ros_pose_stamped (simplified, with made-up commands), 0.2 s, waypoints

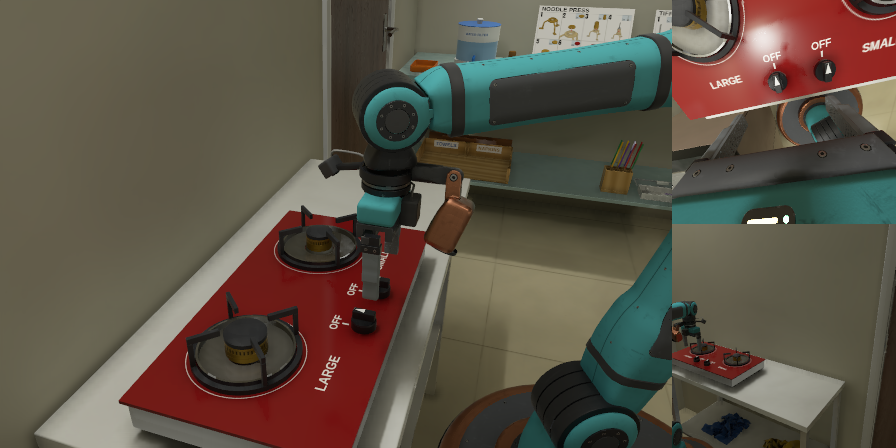R 417 93 183, 0 0 -100, -16 -99 0, 110. Camera 381 733 593, 14 -87 -47, -99 -16 0
pose: {position: {x: 0.4171, y: 0.0933, z: 0.1825}, orientation: {x: 0.997, y: -0.079, z: 0.000, w: 0.001}}
gripper: {position: 0.1099}

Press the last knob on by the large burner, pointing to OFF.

pose: {position: {x: 0.3867, y: 0.0862, z: 0.2111}, orientation: {x: 0.997, y: -0.080, z: 0.000, w: 0.001}}
gripper: {position: 0.1100}
